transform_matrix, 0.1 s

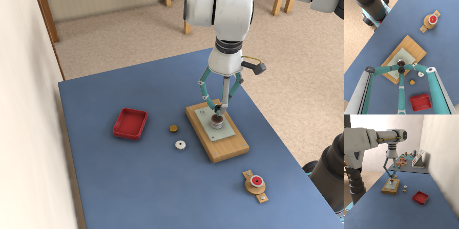R 464 -109 106, 0 0 -100, 96 27 0, 15, tips 0 -14 200, 12 6 199, -12 7 200. Camera 749 445 759, -18 -64 -75, -96 26 0
matrix: -0.274 0.962 -0.001 0.464 0.962 0.274 0.000 -0.109 0.001 -0.001 -1.000 0.106; gripper: 0.015; thumb: 0.000 -0.014 0.200; index: 0.012 0.006 0.199; middle: -0.012 0.007 0.200

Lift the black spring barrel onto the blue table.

matrix: -0.274 0.962 -0.001 0.477 0.962 0.274 0.002 -0.099 0.002 -0.001 -1.000 0.128; gripper: 0.001; thumb: 0.000 -0.001 0.196; index: -0.001 -0.001 0.194; middle: 0.002 -0.001 0.194
